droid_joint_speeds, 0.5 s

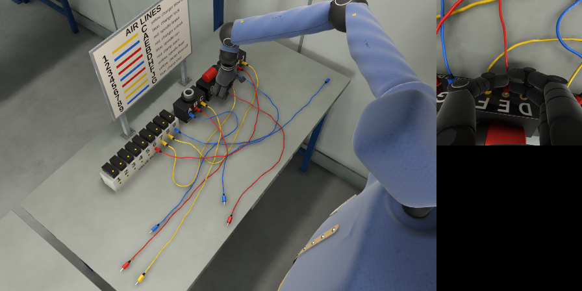R joints 84 47 -113 74 -58 -2 21, 868 -512 888, 10 -5 -99, -12 99 -6, 0, tips 0 -12 158, 15 7 159, -15 11 161. Torso joints 897. Base. Camera 125 410 2230, 36 -42 -83, -76 -65 0

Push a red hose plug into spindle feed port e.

[0.00, -0.03, 0.00, -0.05, 0.00, 0.02, -0.02, 1.00, 0.000, 0.010, -0.006, 0.000, -0.009, -0.004, 0.000, -0.009, -0.006, 0.000, 0.000, 0.000, 0.000]
